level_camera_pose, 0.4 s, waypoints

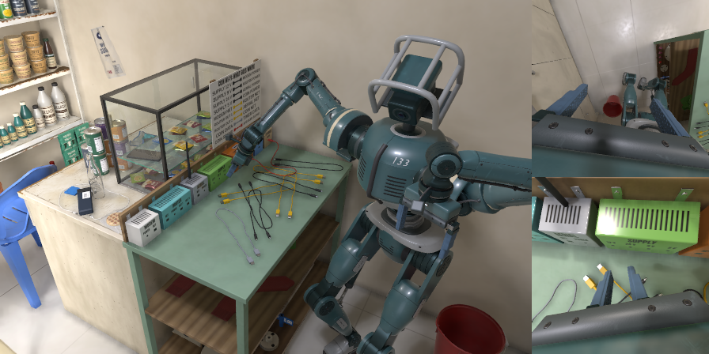R -135 924 1510, -47 88 9, 19 0 98, 27. L 369 626 742, 0 100 0, -58 0 82, 110. Base. Camera 1800, 1 53 85, 100 -2 0
R466731627453588509519500598027 L592656435500600500442500582110 B500500500

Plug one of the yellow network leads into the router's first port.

R469735614457590491479500598027
